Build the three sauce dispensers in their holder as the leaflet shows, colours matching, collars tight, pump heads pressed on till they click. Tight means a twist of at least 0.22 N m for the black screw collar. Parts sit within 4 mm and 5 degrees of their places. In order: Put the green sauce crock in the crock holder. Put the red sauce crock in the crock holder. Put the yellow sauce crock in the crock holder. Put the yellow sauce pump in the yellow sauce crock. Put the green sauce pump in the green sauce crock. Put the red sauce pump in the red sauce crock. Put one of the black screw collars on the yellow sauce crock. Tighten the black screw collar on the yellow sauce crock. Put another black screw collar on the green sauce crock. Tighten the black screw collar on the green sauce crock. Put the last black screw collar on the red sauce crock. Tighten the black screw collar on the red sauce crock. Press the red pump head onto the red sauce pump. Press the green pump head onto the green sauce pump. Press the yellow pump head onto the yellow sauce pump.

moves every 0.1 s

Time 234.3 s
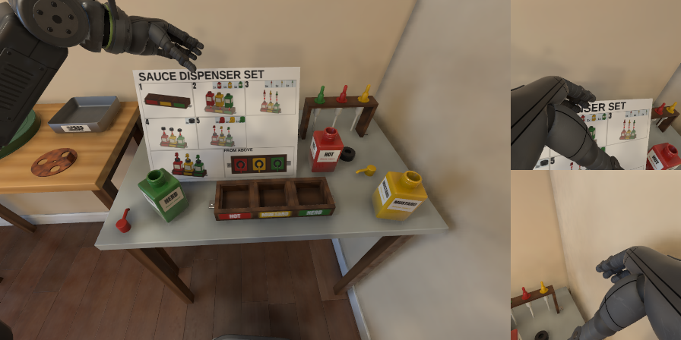C548 R605527307458567562570481569081t513490603i518589604m503590605r489590602l476588586e623540199 L474541359581558502505498400081t513510603i518411604m503411605r489410602l476412586e395560291 E503548

R499499499 L499499499
R499498499 L499498499
R500495499e500495501 L500495499e500496500
R500490499e500490500 L500490499e500491500
R500484498e500484500 L500484499e500485500
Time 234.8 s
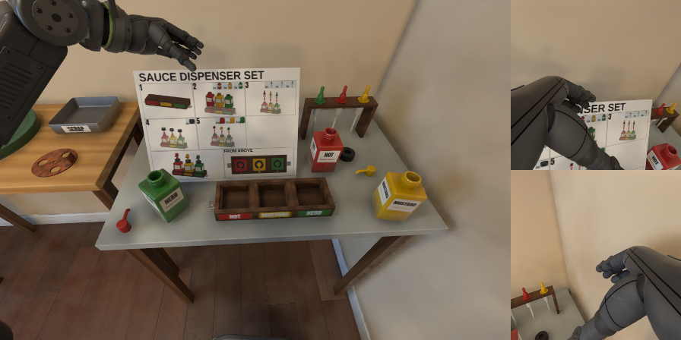C548 R605527307458567561570481569081t513490603i518589604m503590605r489590602l476588586e623540199 L474541359581558502505498400081t513510603i518411604m503411605r489410602l476412586e395560291 E503548

R499479498e500479500 L499479498e500479500
R499474498e501476501 L499474498e500475500
R499469499e501472503 L499469499e501472501
R499465499e502471504 L500466499e502470502
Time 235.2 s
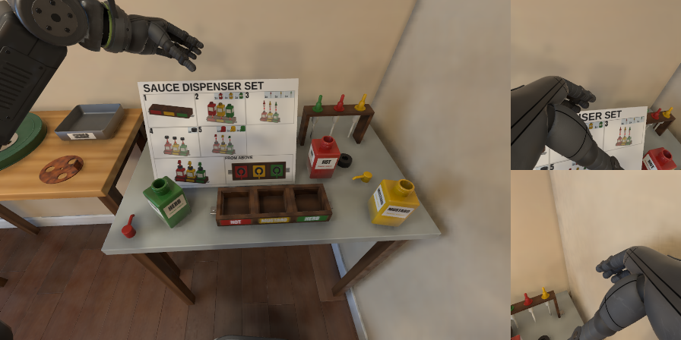C548 R605527306458567562570481569081t513490603i518589604m503590605r489590602l476588586e623540199 L473540359581558502505498400081t513510603i518411604m503411605r489410602l476412586e395560292 E503548

R499466499e501471503 L500466499e502470502
R499471499e501474502 L499471499e501473501
R500475499e500475500 L499475499e500475500
R499475499e500476501 L499475499e501475500
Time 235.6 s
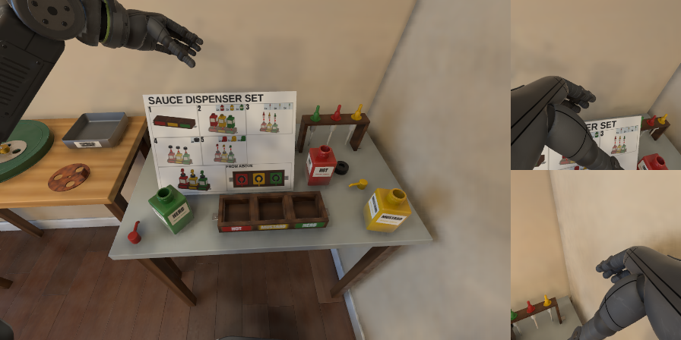C548 R605525306458567561570481569081t513490603i518589604m503590605r489590602l476588586e624540200 L474539359581558502504498400081t513510603i518411604m503411605r489410602l476412586e395559292 E503548

R499476499e500476500 L499476499e500477500
R499476499e500477501 L499476498e501477500
R500478499e500478500 L500478498e500479500
R500479498e500479500 L500479498e500479500
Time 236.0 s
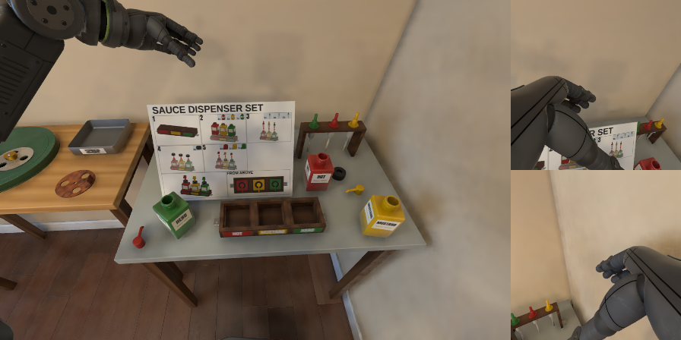C548 R605525307458567561570481569081t513490603i518589604m503590605r489590602l476588586e623540200 L474539359581558502505498400081t513510603i518411604m503411605r489410602l476412586e395559292 E503548

R500478498e500478500 L499478499e500478500
R499476498e501477501 L499477499e500477500
R499473499e501474501 L499474499e500474500
R499472499e501472501 L500472499e501473500
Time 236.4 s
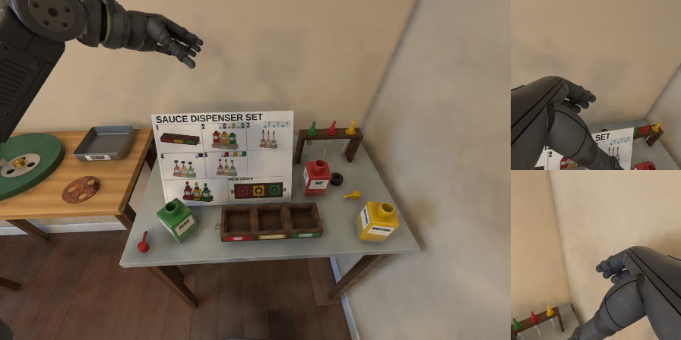C548 R605525306458567562570481569081t513490603i518589604m503590605r489590602l476588586e624540200 L474539359581558502505498400081t513510603i518411604m503411605r489410602l476412586e395559292 E503548

R499471499e500471501 L499470499e500471500
R499472499e500473500 L499472499e500473500
R499476498e500476500 L499476498e500476500
R499476498e500476500 L500476498e500477500
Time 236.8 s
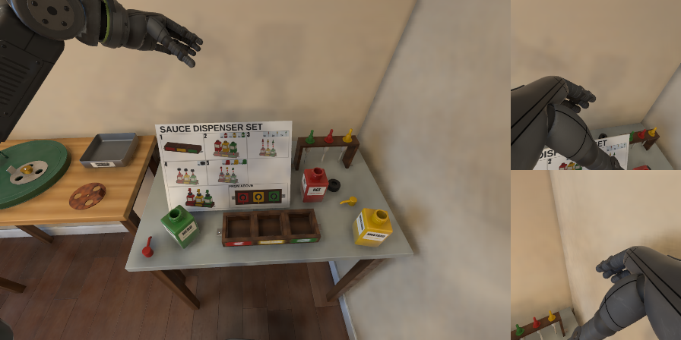C548 R605525307458567561570481569081t513490603i518589604m503590605r489590602l476588586e623540200 L473539359581558502505498400081t513510603i518411604m503411605r489410602l476412586e395559292 E503548

R499475499e500476501 L500475499e501476500
R500476499e500476501 L499476499e500477500
R500477499e501478501 L499477499e501478500
R500474498e501476501 L499475499e501476500
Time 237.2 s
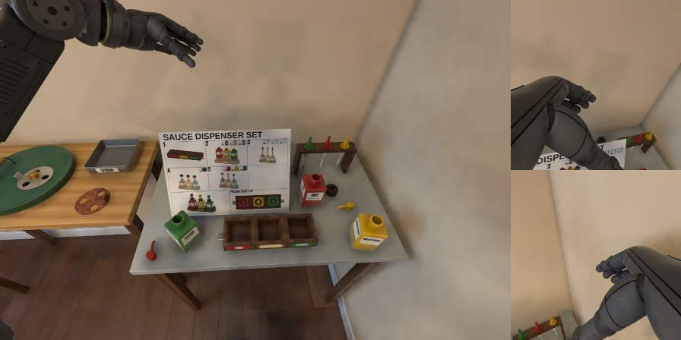C548 R605525307458567561570481569081t513490603i518589604m503590605r489590602l476588586e623540200 L473539359581558502505498400081t513510603i518411604m503411605r489410602l476412586e395559292 E503548

R499472498e500473501 L500472498e500473500
R499474498e500474500 L499474498e500474500
R499474499e500474501 L499474498e500475500
R499476499e500476501 L499476499e500477500
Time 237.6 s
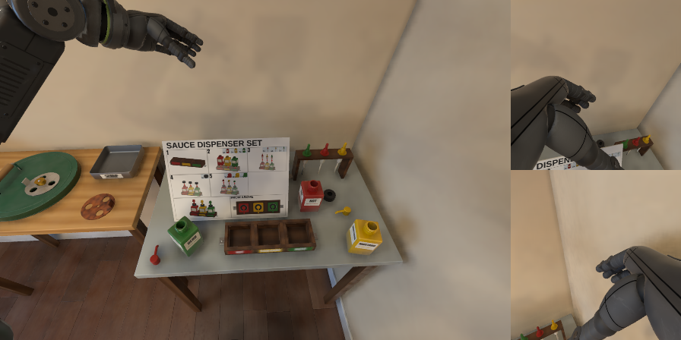C548 R605525306458567561570481569081t513490603i518589604m503590605r489590602l476588586e623540200 L474539359581558502505498400081t513510603i518411604m503411605r489410602l476412586e395559292 E503548

R499478499e500477501 L499478499e501478500
R499482499e499477497 L499482499e499479498
R499487498e499482497 L500487499e498484498
R499493498e499488499 Le499491499
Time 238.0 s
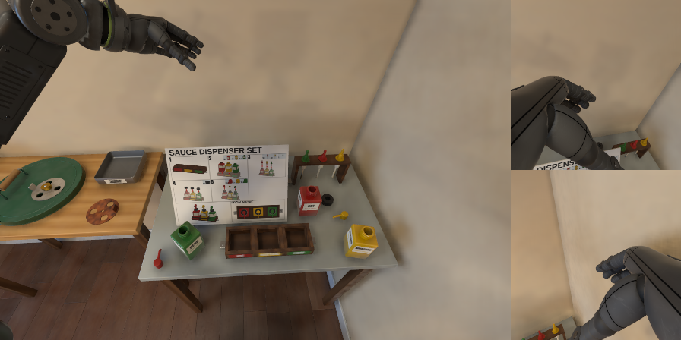C548 R605527307458567561570481569081t513490603i518589604m503590605r489590602l476588586e623540199 L473541359581558502505498400081t513510603i518411604m503411605r489410602l476412586e395560291 E503548

hold
hold
hold
hold
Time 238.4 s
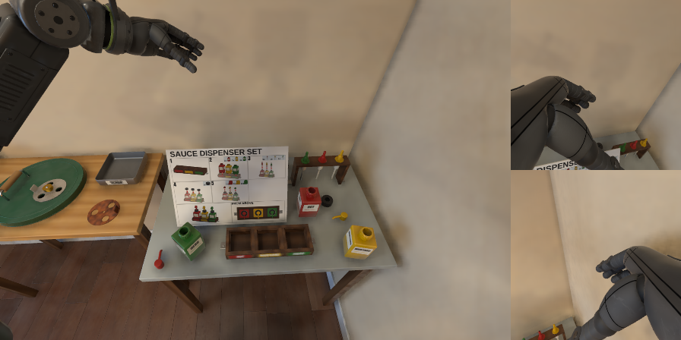C548 R605527307458567561570481569081t513490603i518589604m503590605r489590602l476588586e623540199 L474541359581558502505498400081t513510603i518411604m503411605r489410602l476412586e395560291 E503548

R495500501500498503500 L499498498
R482503507500494509500e503498508
R463508516499489520500e507498518
R443512524497483533500e510496527
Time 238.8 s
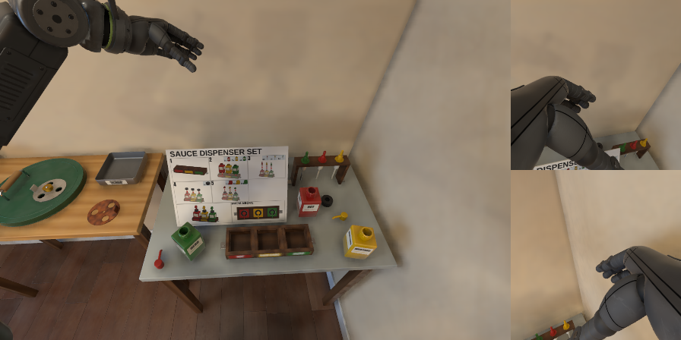C548 R600528309449563559568487573081t513490603i518589604m503590605r489590602l476588586e624540201 L474541359581558502505498400081t513510603i518411604m503411605r489410602l476412586e395560292 E503548

R426514529494479548500e513499538
R416513530489478563500e514502546
R415511530482481578500e514509553
R424509531472486591500e512518558
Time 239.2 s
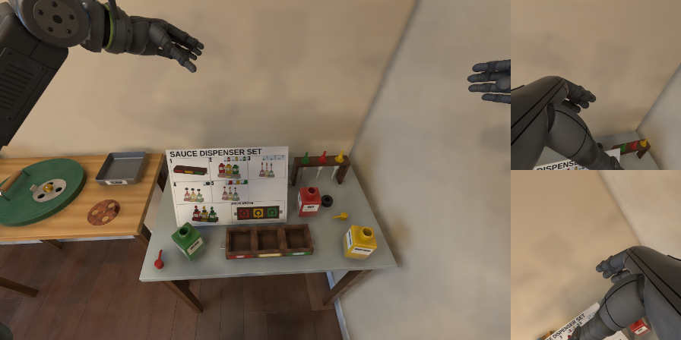C548 R573532318409520537542532585081t513490603i518589604m503590605r489590602l476588586e629540215 L474541359581558502505498400081t513510603i518411604m503411605r489410602l476412586e395560291 E503548

R443513537461494601500e509531559
R467528545448504607500
R501500499500500500500 B500500500
hold
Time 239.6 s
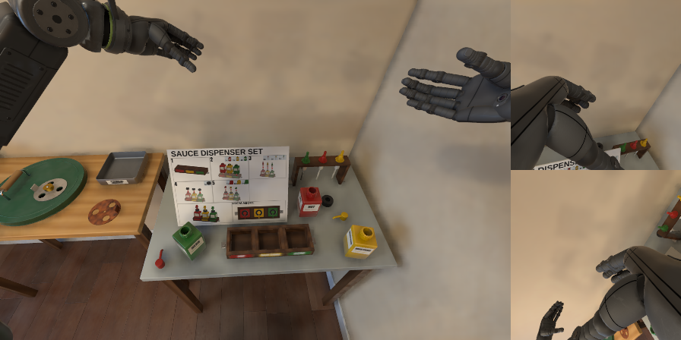C548 R562531323408477531511561578081t513490603i518589604m503590605r489590602l476588586e631544225 L474541359581558503505498400081t513510603i518411604m503411605r489410602l476412586e396560292 E503548

hold
hold
L501499498
hold
B500505500
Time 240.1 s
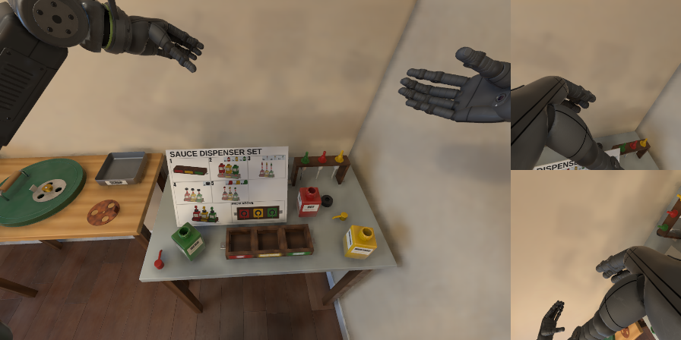C548 R561531323408476531510562578081t513490603i518589604m503590605r489590602l476588586e631544225 L474541359581558502505498400081t513510603i518411604m503411605r489410602l476412586e395560291 E503548

B499517501
R497499499 B497531503
B496542504
R487497498 B497543504
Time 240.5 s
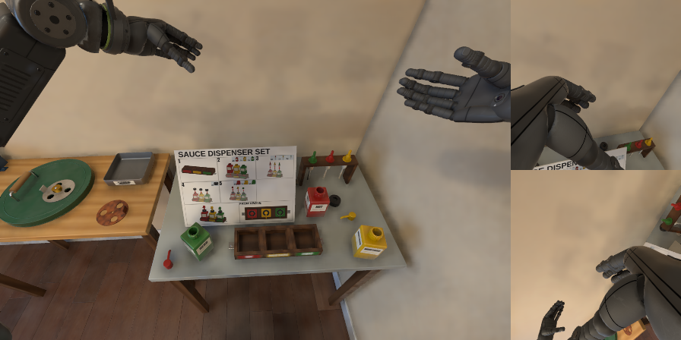C548 R560532323408476531509562578081t513490603i518589604m503590605r489590602l476588586e627544224 L472541359581559502505498400081t513510603i518411604m503411605r489410602l476412586e391560290 E503548

B498535503
B498520502
B501506506
B506499518
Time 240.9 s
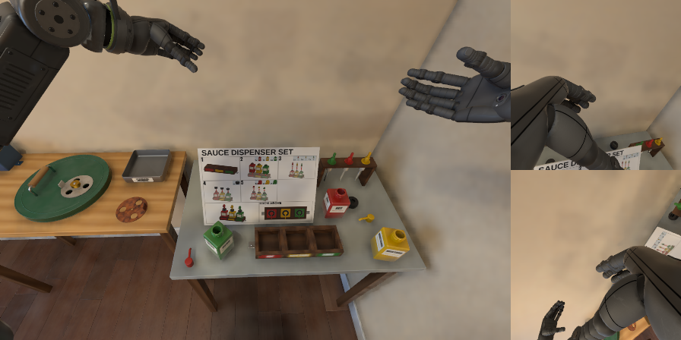C548 R563531324408477531510562578081t513490603i518589604m503590605r489590602l476588586e635544224 L475541359582558502504498400081t513510603i518411604m503411605r489410602l476412586e399560292 E503548

B511498534
B516499550
B519499562
B521500568
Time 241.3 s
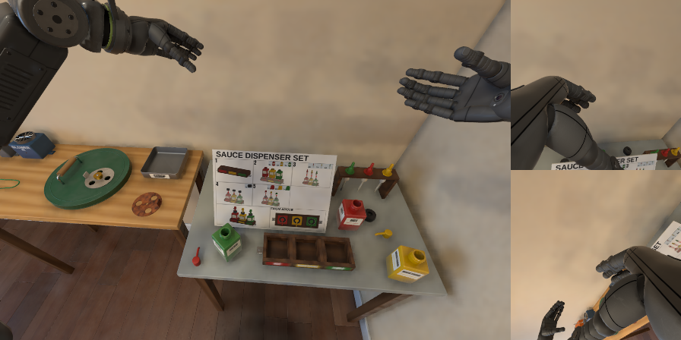C548 R561532324408476531510562578081t513490603i518589604m503590605r489590602l476588586e629544226 L473541359581559503505498400081t513510603i518411604m503411605r489410602l476412586e393560292 E503548

B521500567
B520500561
B516499551
B511499537
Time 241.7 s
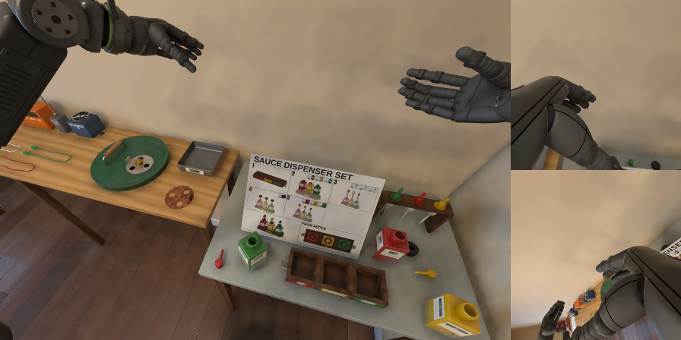C548 R561531323408476531510562578081t513490603i518589604m503590605r489590602l476588586e631543223 L474541358581558502504498400081t513510603i518411604m503411605r489410602l476412586e395560290 E503548

B506500519
hold
hold
hold
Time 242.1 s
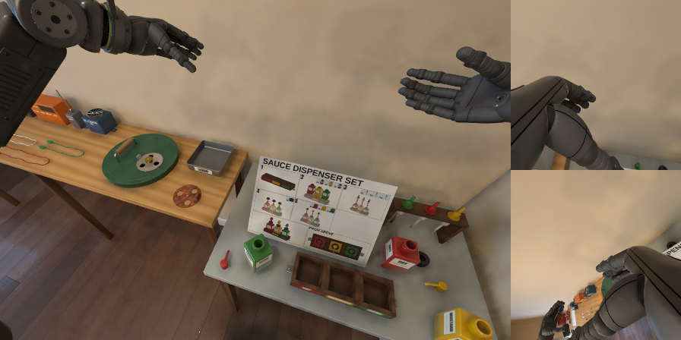C548 R561531323408476531510562578081t513490603i518589604m503590605r489590602l476588586e631544224 L474541358581558502505498400081t513510603i518411604m503411605r489410602l476412586e395560291 E503548

hold
hold
hold
hold
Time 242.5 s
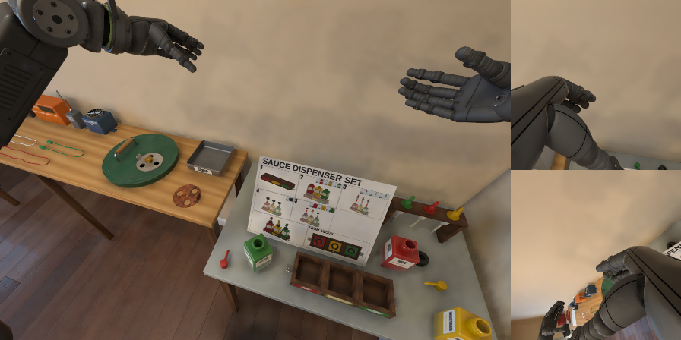C548 R561532323408476531510562578081t513490603i518589604m503590605r489590602l476588586e630544225 L474541359581558502505498400081t513510603i518411604m503411605r489410602l476412586e394560291 E503548

hold
hold
hold
hold
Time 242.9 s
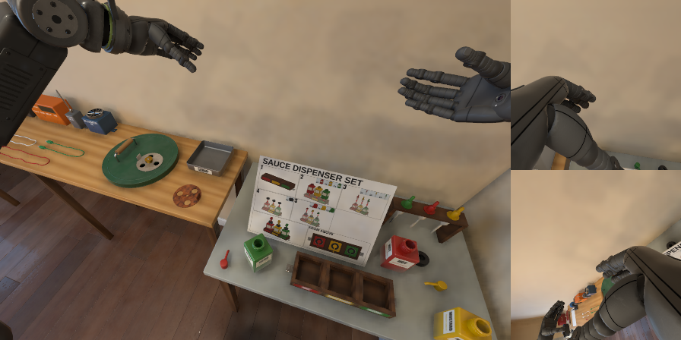C548 R561531323408476531510562578081t513490603i518589604m503590605r489590602l476588586e630544225 L474541359581558502505498400081t513510603i518411604m503411605r489410602l476412586e395560291 E503548

hold
E496501
E476508
E447518
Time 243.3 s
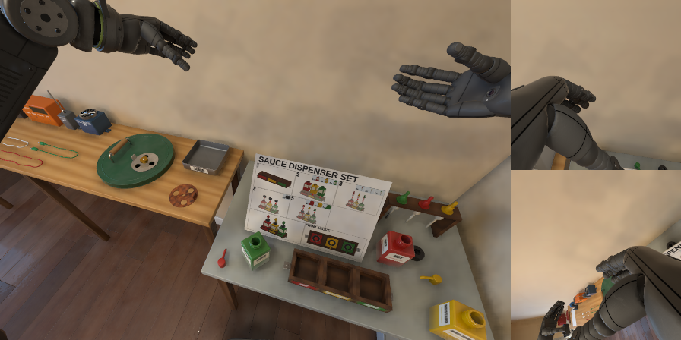C549 R557531326407476526506562578081t513490603i518589604m503590605r489590602l476588586e630543231 L468541357581558506509498400081t513510603i518411604m503411605r489410602l476412586e392560286 E501549

E422527
E415529
E432523
hold
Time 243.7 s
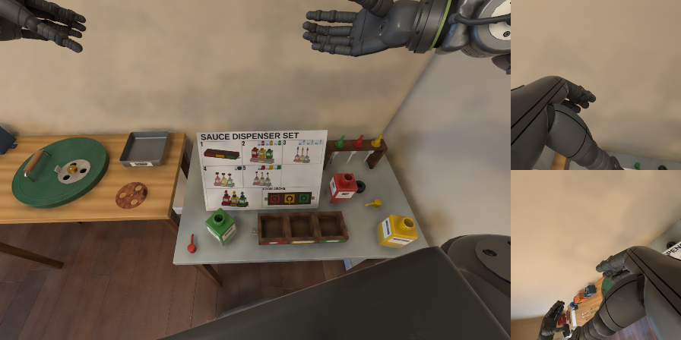C555 R524529340403476496481562576081t513490603i518589604m503590605r489590602l476588586e624541273 L429539342575558531540498408081t513510603i518411604m503411605r489410602l476412586e380558250 E482555

hold
hold
hold
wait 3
R500499499499500501500
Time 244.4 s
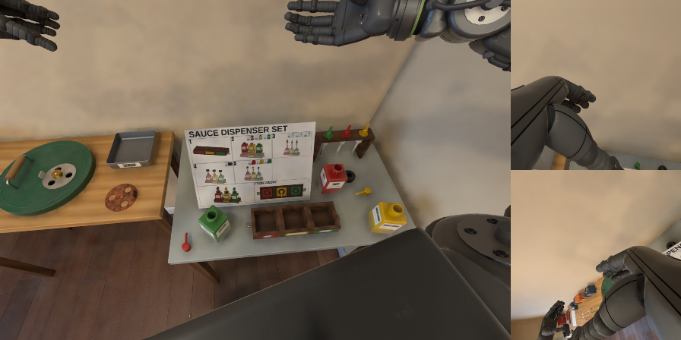C556 R520529341403476492478562575081t513490603i518589604m503590605r489590602l476588586e622541278 L425538339574558534543498410081t513510603i518411604m503411605r489410602l476412586e379557246 E480556

R496499501494500506500
R489499505484500515500
R482500511470499526500
R475504519454499537500
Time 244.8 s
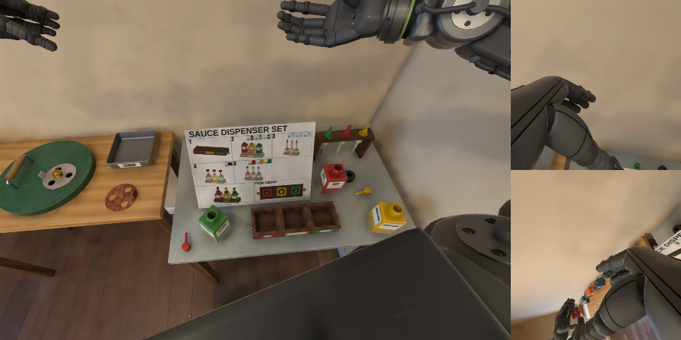C556 R517528343408462497469569565081t513490603i518589604m503590605r489590602l476588586e621544282 L425538339574558534543498410081t513510603i518411604m503411605r489410602l476412586e379557246 E480556

R470512527438498547500
R466526535422498554500
R462546540407498559500
R456571538395498561500e453572540
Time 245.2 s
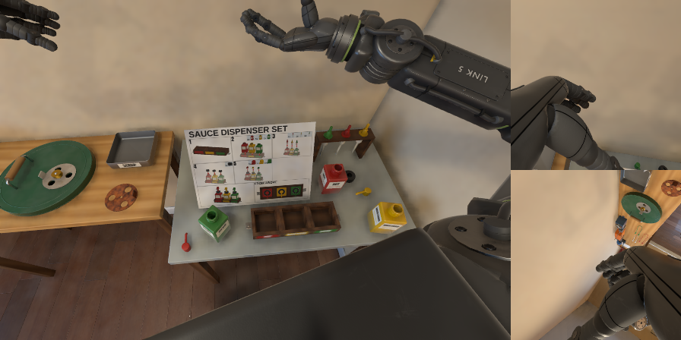C556 R507534356442431543424565504081t513490603i518589604m503590605r489590602l476588586e612560296 L425538339574559534543498410081t513510603i518411604m503411605r489410602l476412586e379557246 E480556

R447597527385499560500
R438620509380501557500
R434649490381510548500e433582506
R438675467386520533500e431578492
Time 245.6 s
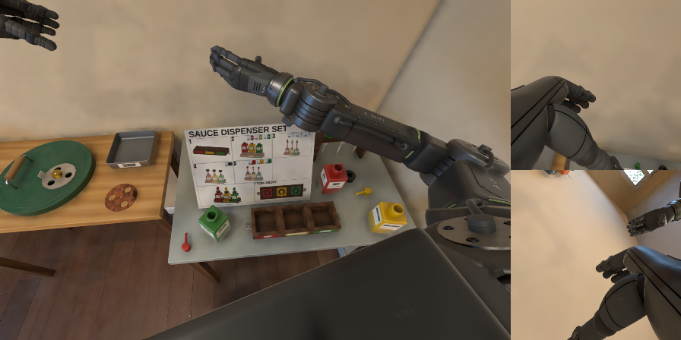C556 R490573365471507595407475473081t513490603i518589604m503590605r489590602l476588586e593587304 L425538339574559534543498410081t513510603i518411604m503411605r489410602l476412586e379557246 E480556

R445684439396526516500e433570480
R455670413408527503500e437561472
R465641397423524495500e444550469
R474605397438520491500e452538470
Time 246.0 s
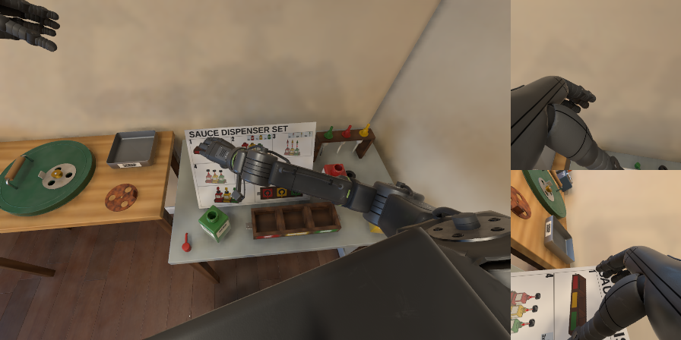C556 R474633340487590542414468540081t513490603i518589604m503590605r489590602l476588586e573609296 L425538339574558534543498410081t513510603i518411604m503411605r489410602l476412586e380557246 E480556

R483571412454515490500e462526475
R490543437470510491500e473516482
R496522465484505494500e484508491
hold
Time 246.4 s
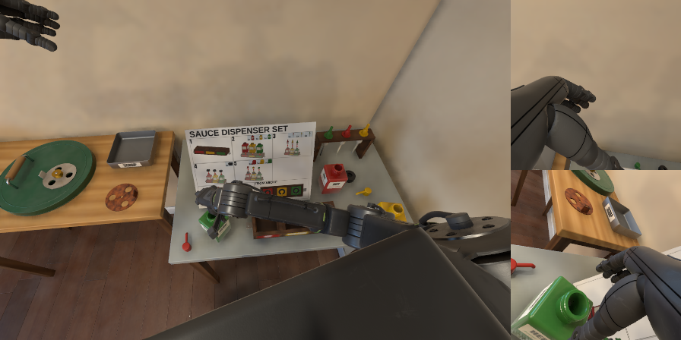C556 R469653315499600502420498560081t513490603i518589604m503590605r489590602l476588586e563616289 L425538339574558534543498410081t513510603i518411604m503411605r489410602l476412586e380557246 E480556

hold
R501499499
hold
hold
hold
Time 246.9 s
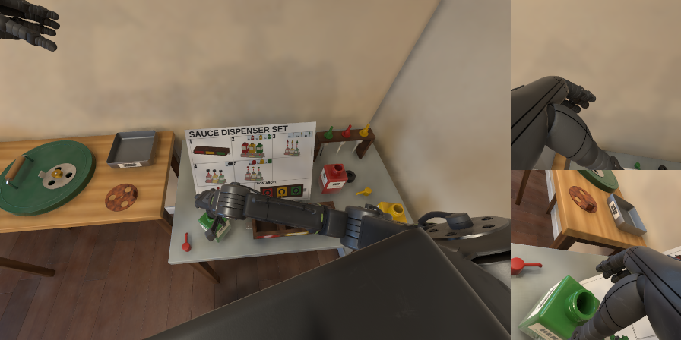C556 R469653314500600500420500560081t513490603i518589604m503590605r489590602l476588586e562617289 L425538339574558534543498410081t513510603i518411604m503411605r489410602l476412586e380557246 E480556

hold
R502499500
hold
R502499499
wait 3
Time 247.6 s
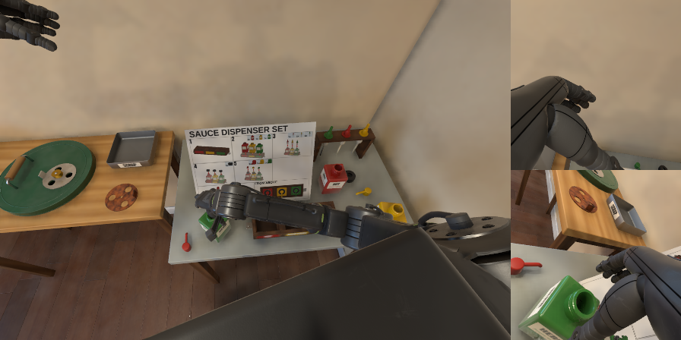C556 R469653314500600500420500560081t513490603i518589604m503590605r489590602l476588586e562616289 L425538339574558534543498410081t513510603i518411604m503411605r489410602l476412586e380557246 E480556

R501503499
R501508499500501500500
R500516499
R500523499
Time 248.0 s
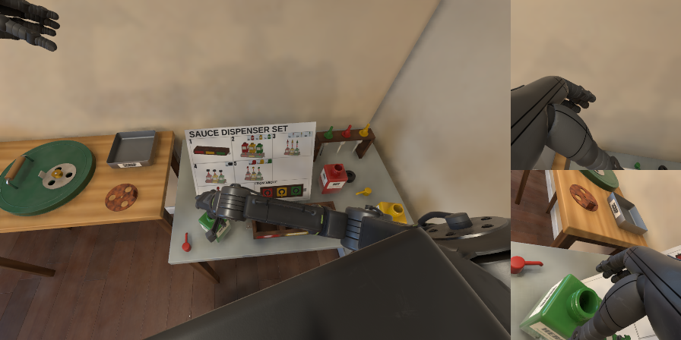C556 R469656314500600500420500560081t513490603i518589604m503590605r489590602l476588586e562617288 L425538339574558534543498410081t513510603i518411604m503411605r489410602l476412586e380557246 E480556

R500527499
R500528499
R500523499500501501500
R500517499
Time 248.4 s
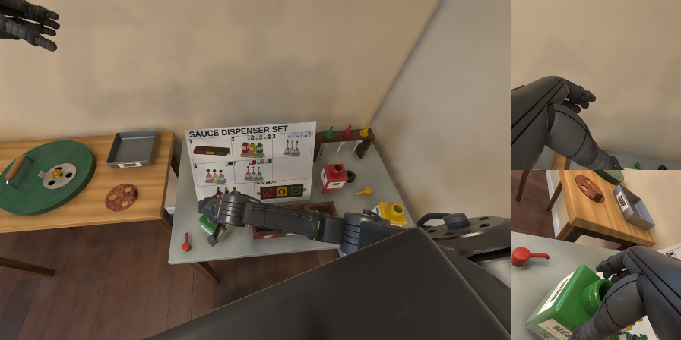C556 R468665314500600500421500561081t513490603i518589604m503590605r489590602l476588586e561618286 L425538339574558534543498410081t513510603i518411604m503411605r489410602l476412586e380557246 E480556

R500509499
R501504499
hold
hold
